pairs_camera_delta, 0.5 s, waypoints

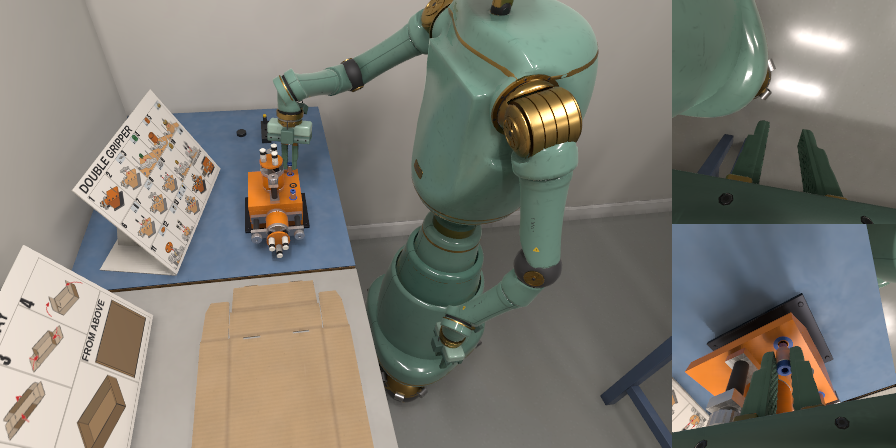R -127 -166 1157, -6 83 56, 99 11 -5, 14. L 313 400 1241, -3 70 71, 14 71 -69, 30. Base. Camera 1638, 3 -70 -71

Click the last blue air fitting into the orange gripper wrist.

R: position x=-1 y=+9 z=+9 grip=-13 | L: position x=+0 y=+0 z=+0 | base forward=+0 left=+0 turn_left=+0.0
